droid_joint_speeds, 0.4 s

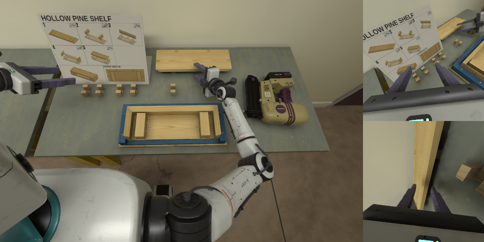R joints 31 49 -34 79 -98 25 72, 682 -327 61, 83 37 -42, -45 1 -89, 50. L joints 122 70 -121 122 -98 37 22, 530 207 218, 61 -43 -67, -57 -82 0, 80. Torso joints 342. Base. Camera 99 -227 738, 41 -2 -91, -3 -100 1

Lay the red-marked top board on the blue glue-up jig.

[0.08, -0.10, -0.02, -0.13, 0.04, 0.02, -0.11, 0.61, 0.00, -0.01, 0.00, -0.01, 0.00, 0.00, 0.00, 0.37, 0.000, 0.000, 0.000, 0.000]
